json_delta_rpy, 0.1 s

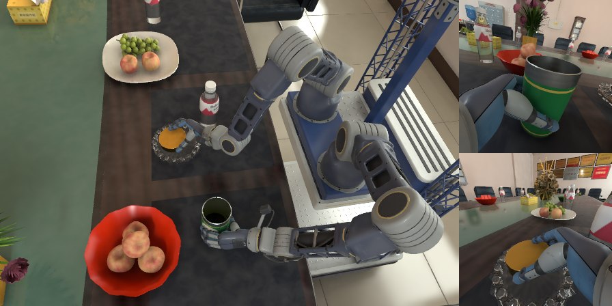R 707 -60 63, 78 2 -63, 12 -98 12, 73, tips 12 -4 105, 18 75 108, 3 88 106, -11 84 103. L 626 245 48, 35 -79 -50, -93 -38 -5, 72, tips 12 5 105, 18 -79 105, 3 -80 105, -10 -76 102. Camera 753 632 1012, -18 -53 -83, -98 19 9

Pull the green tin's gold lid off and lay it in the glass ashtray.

{"right": {"position": {"x": 0.3, "y": -0.2, "z": -2.9}, "grip": 0.71, "thumb": {"thumb_x": 0.4, "thumb_y": -1.9, "thumb_z": 0.0}, "ring": {"ring_x": 1.0, "ring_y": 1.0, "ring_z": -0.4}}, "left": {"grip": 0.70}}
